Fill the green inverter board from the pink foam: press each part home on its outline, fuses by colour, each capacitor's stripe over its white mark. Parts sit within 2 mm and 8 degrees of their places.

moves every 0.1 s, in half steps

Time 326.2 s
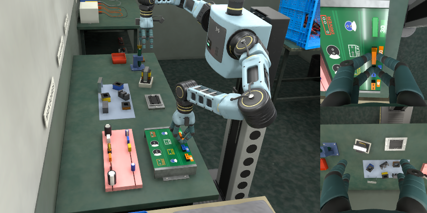C531 R489630629500600500519500402112t519434631i519566631m481566631r481434631e539587685 L530682498498600500598502520005t518512630i519490631m481495631r481508631e577609440

Lt500504500i500496500m500496500r500504500
Lt500505500i500494500m500489500r500507500
Lt500506500r500507500
Lt500503501
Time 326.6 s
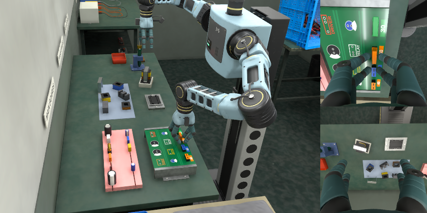C531 R489630629501600500519500402112t519434631i519566631m481566631r481434631e539587685 L530682498498600500598502520017t518518630i519485631m481486631r481514631e577609440

Lt500500501r500503500
hold
Lr500501500
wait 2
L502486501t500504500i500495500m500495500r500505500
L497470500
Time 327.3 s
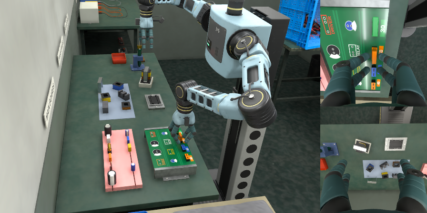C531 R489630629501600500519500402112t519434631i519566631m481566631r481434631e539587685 L530682498498600500598502520018t518517631i519483631m481483631r481517631e577609440

L481452496
L456442489
L416448482e451494509
L381462476
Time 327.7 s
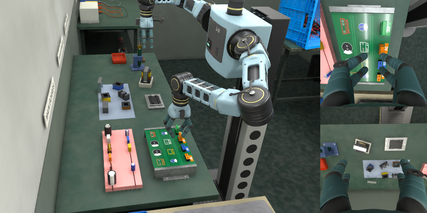C531 R489630629500600500519500402112t519434631i519566631m481566631r481434631e539587685 L523673497498600500598502520025t518521631i519479631m481479631r481521631e574607440

L358482474500502500500
L352500472
L360512473500502500500
L375520474
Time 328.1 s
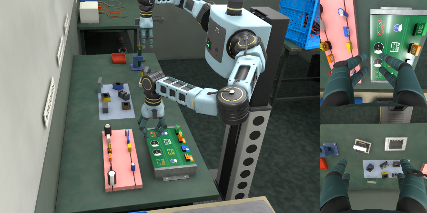C531 R489630629500600500519500402112t519434631i519566631m481566631r481434631e539587685 L497672492500600500598500519026t518521631i519479631m481479631r481521631e558610445

L398522479
L419524482
L447522488
L469518492499500502500
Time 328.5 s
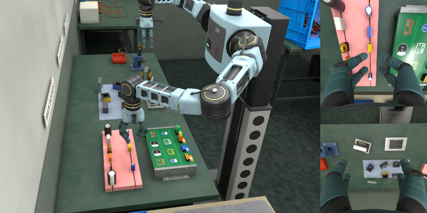C531 R489630629500600500519500402112t519434631i519566631m481566631r481434631e539587685 L481676489500600501598500519026t518521631i519479631m481479631r481521631e548612452

L485512496
hold
hold
hold
hold
